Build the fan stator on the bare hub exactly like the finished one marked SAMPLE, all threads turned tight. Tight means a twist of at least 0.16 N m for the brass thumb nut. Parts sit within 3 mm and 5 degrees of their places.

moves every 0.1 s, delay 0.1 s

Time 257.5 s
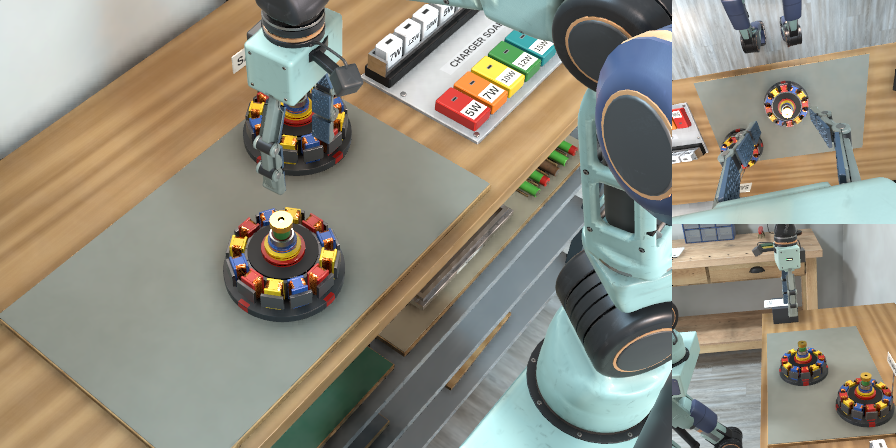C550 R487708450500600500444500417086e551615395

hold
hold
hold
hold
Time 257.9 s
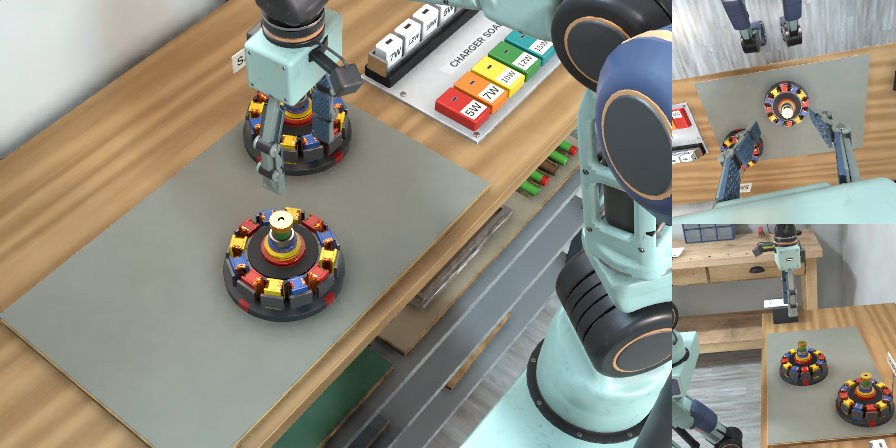C550 R487708450500600500444500417086e551615395

hold
hold
hold
hold
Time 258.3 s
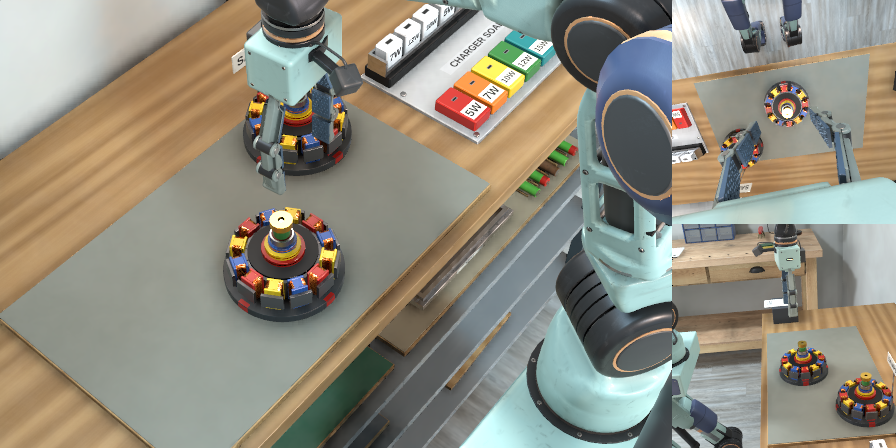C550 R487708450500600500444500417086e551615395

done
